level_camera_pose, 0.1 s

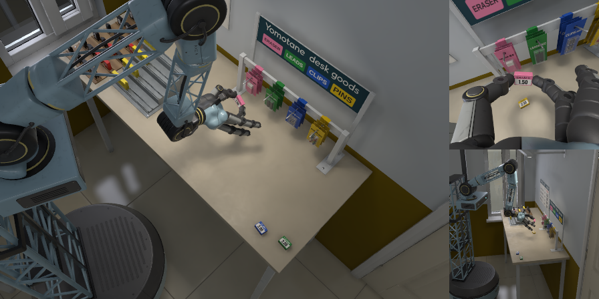R 84 1078 814, 70 40 60, 51 32 -80, 34, tips 0 -32 176, 30 105 171, 0 26 178, -30 106 171. Base. Camera 2087, 3 86 50, 100 -4 0
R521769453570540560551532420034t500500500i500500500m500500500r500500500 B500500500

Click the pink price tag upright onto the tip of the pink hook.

R521769459571527565563517424020t500504499m500494499
